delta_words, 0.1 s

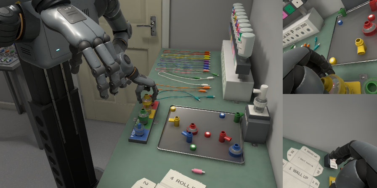R -99 222 424, 0 100 0, 79 0 -61, 96, tips 17 -13 122, 29 106 123, 6 107 125, -18 107 121. L 1 630 952, 0 100 0, -95 0 -31, 40, tips 16 -17 123, 26 -73 124, 6 -74 125, -14 -42 56. Base. Camera 729, -2 53 85, 100 4 0

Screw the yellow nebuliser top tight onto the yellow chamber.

R right 1 near 1 L down 4 away 2 tipaway 0 close 15t502476495i499511498m500512497r500500500 B500500500
